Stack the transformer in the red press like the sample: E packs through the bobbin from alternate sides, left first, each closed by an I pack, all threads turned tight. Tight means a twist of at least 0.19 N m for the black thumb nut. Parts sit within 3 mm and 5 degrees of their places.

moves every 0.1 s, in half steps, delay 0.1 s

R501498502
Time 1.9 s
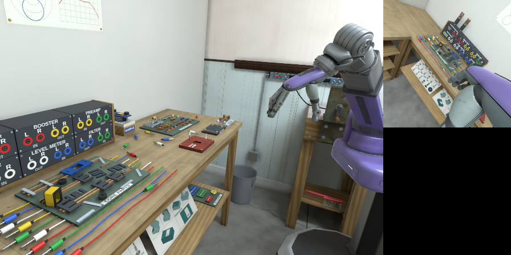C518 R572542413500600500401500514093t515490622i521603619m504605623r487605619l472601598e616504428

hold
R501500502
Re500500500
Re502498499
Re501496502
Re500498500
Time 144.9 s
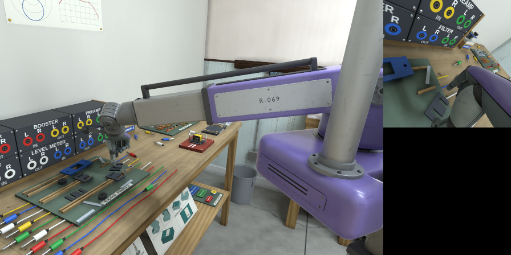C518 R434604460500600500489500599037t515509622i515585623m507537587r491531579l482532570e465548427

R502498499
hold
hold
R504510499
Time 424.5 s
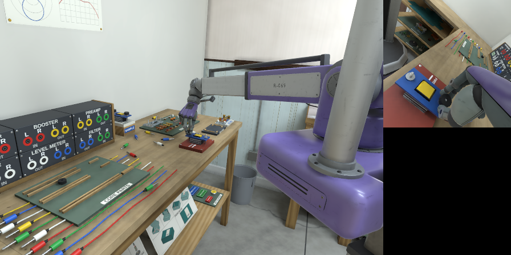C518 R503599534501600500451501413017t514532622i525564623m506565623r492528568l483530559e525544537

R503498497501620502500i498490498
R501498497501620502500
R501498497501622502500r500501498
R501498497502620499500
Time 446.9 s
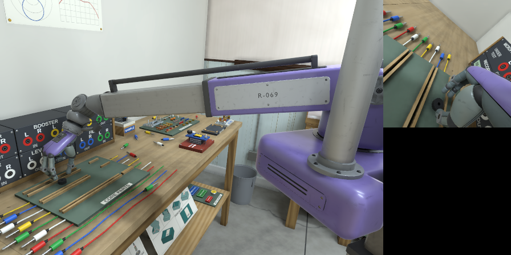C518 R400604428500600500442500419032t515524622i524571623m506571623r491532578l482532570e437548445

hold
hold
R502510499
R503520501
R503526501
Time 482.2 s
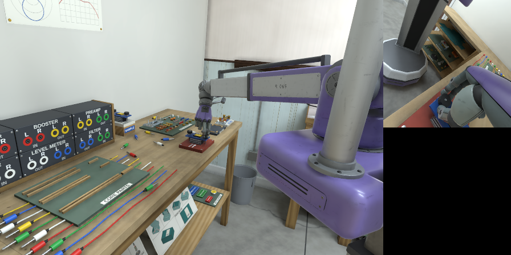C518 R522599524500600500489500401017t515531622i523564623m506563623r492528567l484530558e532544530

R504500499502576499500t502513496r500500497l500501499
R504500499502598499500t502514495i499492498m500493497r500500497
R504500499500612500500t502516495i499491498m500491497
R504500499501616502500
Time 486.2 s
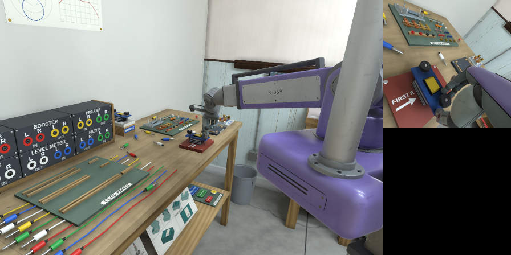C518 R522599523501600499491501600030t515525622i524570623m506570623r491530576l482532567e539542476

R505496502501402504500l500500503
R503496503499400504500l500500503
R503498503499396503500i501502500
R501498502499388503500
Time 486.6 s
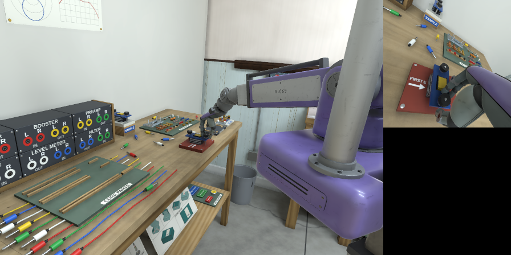C518 R523599523501600500430501571029t515525622i523569623m506570623r492531578l482532570e553542482

R501498502499384503500i500501500
R499496503497380503500
R499496503497378503500
R499496503496378501500t500503500i500498500m500498501
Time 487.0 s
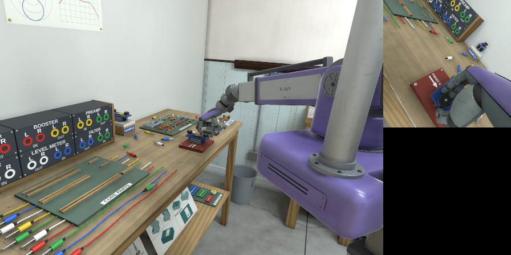C518 R523599524501600501400501500029t515525622i524571623m506569622r492531578l482532570e558543501

R501498502496378501500t500505500i500496500m500497501
R501498502496390499500i500496500m500496500
R501500502496414499500t500504500i500496500m500495500
R500500500497444499500t500504500i500499500m500499500
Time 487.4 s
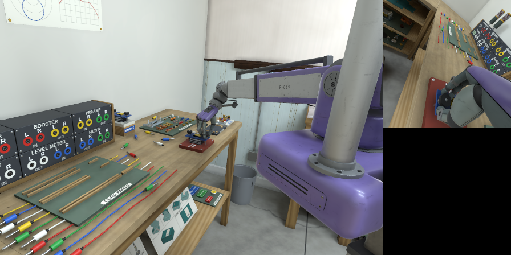C518 R523599524500600501429501430022t515530622i524567623m506566623r492531578l482532570e550543521

R502500499498474501500t500504500i500501500
Rt500502499i500498499m501498499
Rt500507497i499494499m500494498r500499497l501500498
Rt501513495i499491499m500490497r500499496l501499496
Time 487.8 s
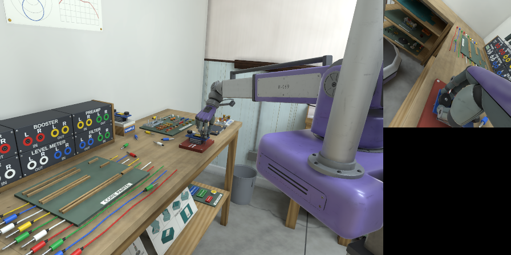C518 R522599524500600500442500419019t515531622i524567623m506565623r492531578l482532570e545544526

R502498499499504498500t501515495i499492499r500499496l502499496
R504498499499522498500m500491497r500499496l502499496
R504498499500548500500r500499496l502500496
R504498499500580500500t501512496i499494499m500493497r500499496l501499496
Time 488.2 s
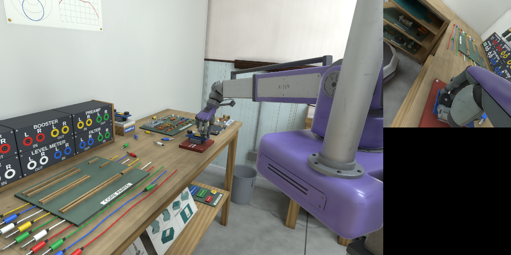C518 R522599524500600500435500424017t515532621i524565623m506564623r492530573l483531565e546544525

R503498497500606500500t503513495i498493498m500491496r500499496l501499496
R503498497501618502500t503514495r500499496l500499496
R503498497501622502500r500499496
R503498497503624501500r500499496
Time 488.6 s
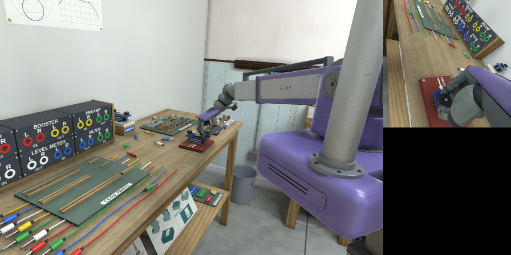C518 R523599524500600500401500484017t515532621i524565623m506564623r492529569l484530559e556544512

R503498497502622499500r500500496l500501499
R501498497502616499500
R501500497503610501500
R501500497503604501500
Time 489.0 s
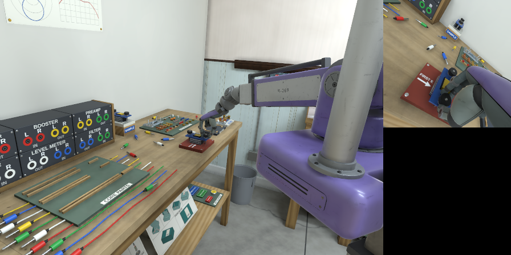C518 R523600524501600499420501560017t515532621i524565623m506564622r492528565l483531557e557543490

R501500497502600499500r499501497l501500500
R499500498500600500500
R499498498502604499500
R500498500502608499500
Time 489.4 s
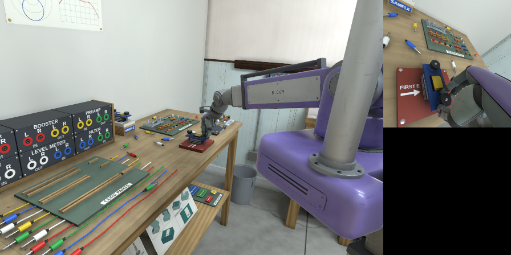C518 R522600523500600499476501597017t515533621i524565623m506564622r492529564l483531557e547543478

R498500501502616499500
R500500500502620499500
R501500502501624497500
R501500502499624498500
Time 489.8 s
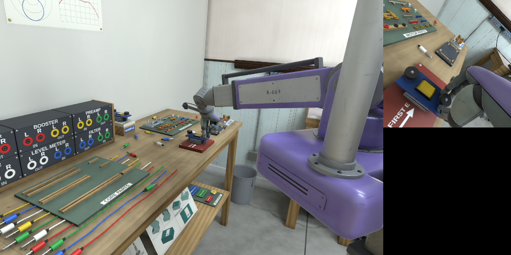C518 R522600523499600500550501586017t515532621i524565623m506564622r492529564l483531557e530543478

R501498502499624498500
R501498502499624498500
R501500502497622499500
R501500502497620499500t505511496i499495499m500494498r500500499l500500501
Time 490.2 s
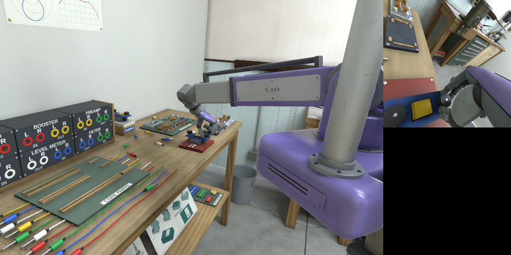C518 R522600524500600501598500521016t511532621i524564623m506563622r492529564l483531557e513544492

R501498502497602499500t503503499i500499499m500498499l500500501
R501498502497576499500t502499500i500501500m499500500r499500500l501500500
R503498501498542501500i500501500m500500499r499500500l501500500
R503498501500518500500t504499500i500501500m500500499r500500499
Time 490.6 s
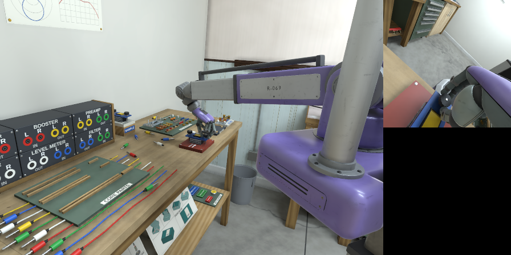C518 R522600524500600500592500461019t509531621i524566622m506565623r492529564l483531557e509545510

R503498501t504498500i500501500m500500499r500500499
Rt504496500i500504500m500503500
Rt504495501i500504500m500503500
R503488501t504495501i500502500
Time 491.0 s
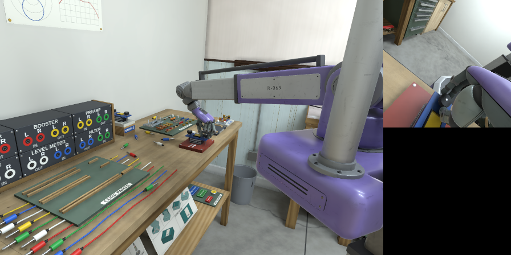C518 R522600524500600500591500458023t510530620i524568622m506567622r492529564l483531556e510545512

R503468501t504495501i500499500
R500460500500486500500t502496501i500498500
R496468501500460500500i500499501r500500504l500499505
R492482503500432500500t500500501i500501501m500501501r500501510l500500508
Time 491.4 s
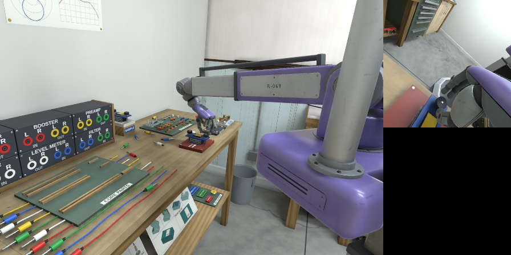C518 R522594524500600500593500463028t514525621i524568623m506569622r492529565l483531557e510541512

R491492503500414500500i500501500l500500506
R489496504500404500500l500502508
R489498504500400500500t501500500i500501500r499502504l500502507
R489498504500400500500r499502504
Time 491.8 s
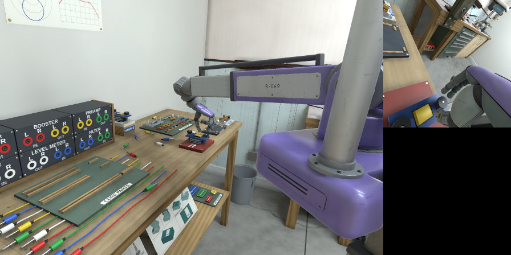C518 R519593525500600499598500520029t514525622i524569623m506570623r492530574l482531566e509538499

R489498506503398501500
R489498506503400501500l500501502
R489498504503400501500
R489498504501400502500
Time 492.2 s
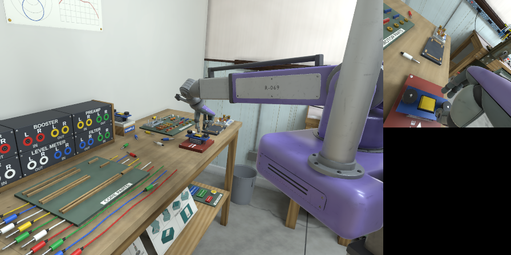C518 R517593527501600499563500578030t515525622i524570623m506570623r491532578l482532570e517538486

R489498504501400502500
R491498505501400504500
R489498506501400504500
R489498506501400504500
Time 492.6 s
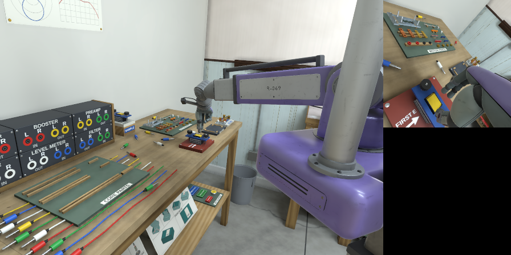C518 R514593528501600499500501600030t515525622i524570623m506570623r491532579l482532570e530538480

R489498506501400502500
R490498508501400502500
R490496508499400503500
R488496509499400504500
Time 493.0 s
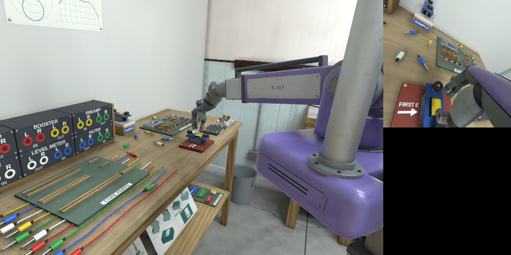C518 R512593529502600500437501578030t515525622i524570623m506570623r491532579l482532570e542538486

R488498509499400504500
R488498507499400503500
R488498507497398503500
R488498507496400501500
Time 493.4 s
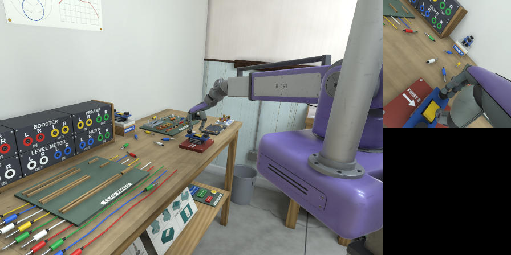C518 R509593530501600501402501521030t515525622i524570623m506570623r491532579l482532570e547538503

R488498507498400501500
R489496506498400501500
R489496506496400501500
R489498506496400501500
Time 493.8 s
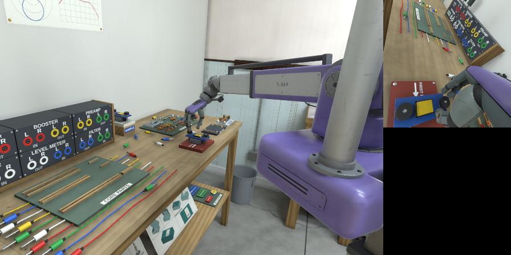C518 R507593532500600501411501455030t515525622i524570623m506570623r491532579l482532570e541538522

R488498507498400501500
R487498505497402499500
R489498504499408498500
R491504503497422499500
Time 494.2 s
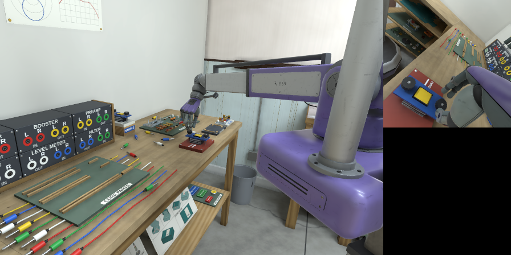C518 R504593533500600500458500409030t515525622i524570623m506570623r491532579l482532570e527539536

R494514502497446499500
R496526501499468498500
R500530500
R502524499t500504500i500494500m500496500
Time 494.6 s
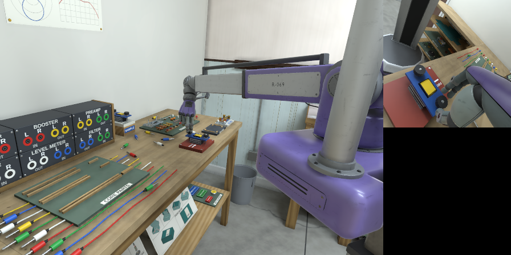C518 R503597534500600500491500400030t515525622i524570623m506570623r491532579l482532570e514542540

Rt500505500i500492500m500494500
Rt500505500i500492499m500494500
Rt500505500i500498500m500499500
Rt500505500i499499500
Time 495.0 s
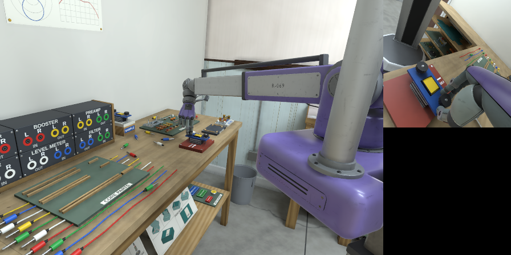C518 R503599534501600500491500400020t515530622i525565623m506566624r491532579l482532570e514545540

Rt500504498i499496499m500495498
Rt501513495i498490498m500489496r500499496l501499498
Rt502521491i498485496m499485494l501499496
Rt503523490i498484496m499485494r500499496l502499496
Rr500499496l502500496
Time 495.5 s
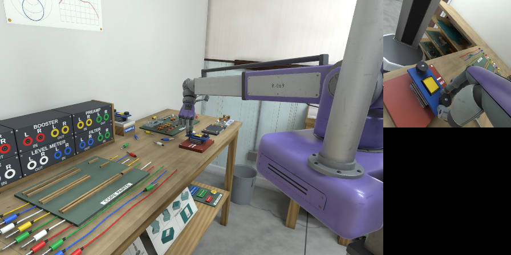C518 R503600534501600500491500400017t515532622i524564623m506564623r491531576l482532568e514545540

Rt503523490r500499496l501500496
Rr500499496l501499496
Rt501516494i497489497m500491496r500499496l501499496
R502498499501504502500r500499496l501500496
